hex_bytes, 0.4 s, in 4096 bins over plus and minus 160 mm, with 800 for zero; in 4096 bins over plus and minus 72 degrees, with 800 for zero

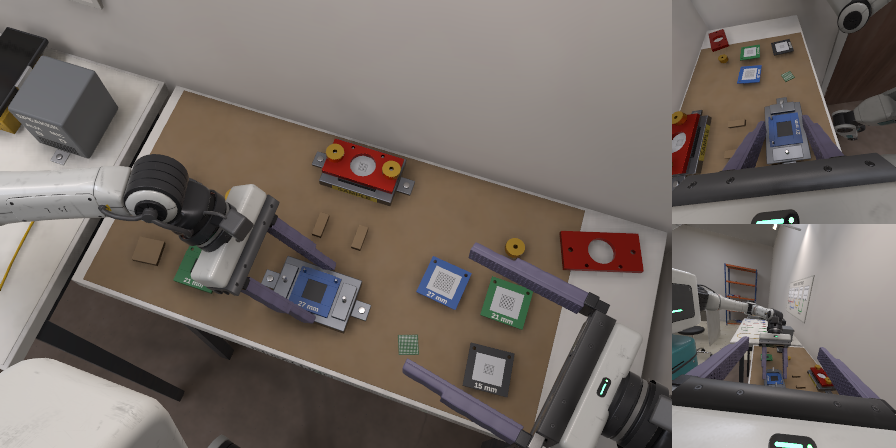R 90 616 158, -84 7 53, 53 1 85, 128. L -60 813 241, 63 74 -23, -35 0 -94, 67. Camera 844, -4 92 38, 100 4 0

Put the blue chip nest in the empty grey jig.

8008008008008008000008A080F7968088007F5797
